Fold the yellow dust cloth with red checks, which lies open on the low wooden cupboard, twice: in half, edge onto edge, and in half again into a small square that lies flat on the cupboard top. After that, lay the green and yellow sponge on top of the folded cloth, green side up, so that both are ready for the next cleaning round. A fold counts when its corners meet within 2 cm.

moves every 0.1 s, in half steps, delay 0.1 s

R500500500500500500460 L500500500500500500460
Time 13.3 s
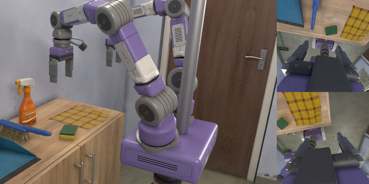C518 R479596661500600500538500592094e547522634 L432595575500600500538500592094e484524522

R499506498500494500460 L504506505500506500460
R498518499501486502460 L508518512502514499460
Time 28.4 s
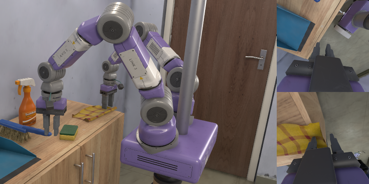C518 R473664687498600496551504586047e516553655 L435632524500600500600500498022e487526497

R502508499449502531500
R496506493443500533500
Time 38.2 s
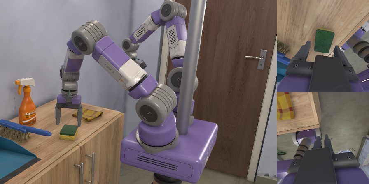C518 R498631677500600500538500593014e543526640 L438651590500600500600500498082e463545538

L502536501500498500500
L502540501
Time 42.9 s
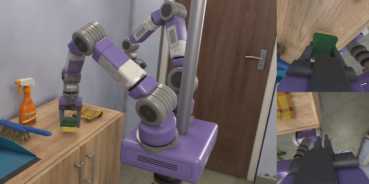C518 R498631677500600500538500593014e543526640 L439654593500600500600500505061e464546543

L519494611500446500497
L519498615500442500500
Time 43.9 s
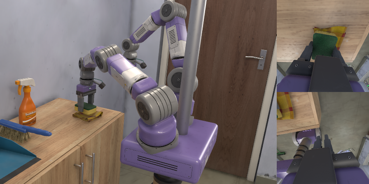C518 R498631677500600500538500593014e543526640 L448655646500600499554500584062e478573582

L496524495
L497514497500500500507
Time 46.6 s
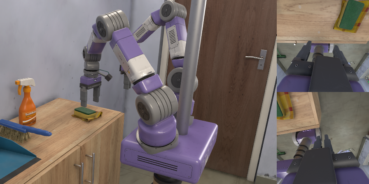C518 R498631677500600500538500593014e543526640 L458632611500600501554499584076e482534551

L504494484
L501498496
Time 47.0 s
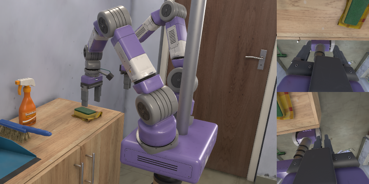C518 R498632677500600500538500593014e543526640 L459630606500600500553500585076e483531547

hold
hold
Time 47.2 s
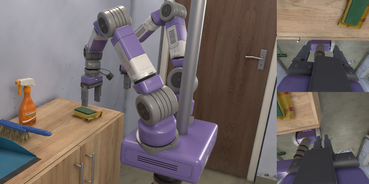C518 R498631677500600500538500593014e543526640 L459630606500600500553500585076e483531547

hold
hold
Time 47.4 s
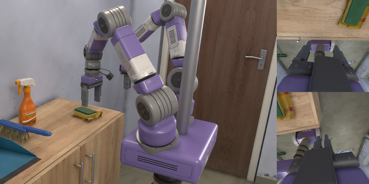C518 R498632677500600500538500593014e543526640 L459630606500600500553500585076e483531548

hold
hold
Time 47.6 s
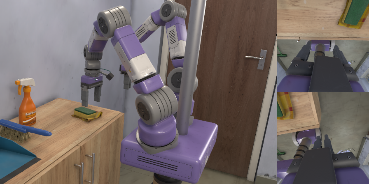C518 R498631677500600500538500593014e543526640 L459630606500600500553500585076e483531548

done
